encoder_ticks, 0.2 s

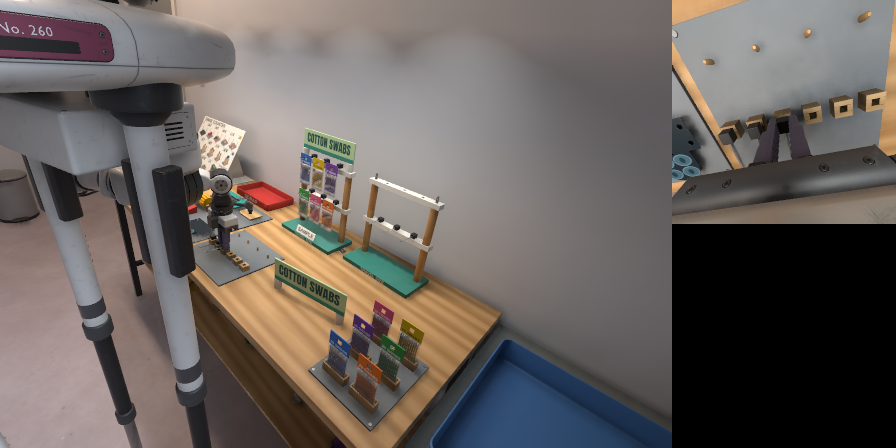R joints -97 83 106 138 107 85 155, 516 142 818, 0 0 -100, -30 -95 0, 15. Torso joints 660. Base. Camera -168 -572 1404, 81 37 -45, 46 -88 10
943,2990,3255,3615,3264,3013,3815,15,660,0,0,2048

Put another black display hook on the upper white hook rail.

961,2998,3214,3626,3229,3037,3794,0,661,0,0,2048
